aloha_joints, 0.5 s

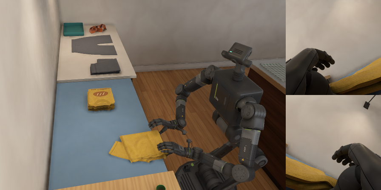R joints 28 37 -79 102 -80 -66 121, 467 -88 37, 89 20 -41, 42 0 91, 77, tips 15 0 125, 21 92 125, 4 92 125, -13 93 122, -27 91 108. L joints 21 36 -70 102 -85 -59 120, 467 89 36, 89 -21 -41, -42 0 -91, 78, tips 15 0 125, 21 -93 126, 4 -93 125, -13 -94 122, -27 -91 108. Torso joints 277. Base. Camera 910 1098 1153, -24 -80 -55, -97 24 6
[0.363, 0.623, -1.222, 1.777, -1.480, -1.037, 2.101, 0.81, 0.015, 0.000, 0.125, 0.021, -0.093, 0.126, 0.004, -0.093, 0.125, -0.013, -0.094, 0.122, -0.027, -0.091, 0.108, 0.484, 0.641, -1.387, 1.778, -1.400, -1.160, 2.105, 0.81, 0.015, 0.000, 0.125, 0.021, 0.092, 0.125, 0.004, 0.092, 0.125, -0.013, 0.093, 0.122, -0.027, 0.091, 0.108, 0.277, 0.000, 0.000, 0.000]

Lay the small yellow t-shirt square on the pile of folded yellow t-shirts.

[0.353, 0.620, -1.229, 1.765, -1.498, -1.046, 2.116, 0.66, 0.015, -0.007, 0.125, 0.021, -0.086, 0.126, 0.004, -0.084, 0.125, -0.013, -0.087, 0.122, -0.027, -0.082, 0.110, 0.474, 0.637, -1.392, 1.768, -1.415, -1.168, 2.116, 0.66, 0.015, 0.005, 0.125, 0.021, 0.081, 0.125, 0.004, 0.083, 0.125, -0.013, 0.084, 0.122, -0.027, 0.082, 0.110, 0.277, 0.000, 0.000, 0.000]
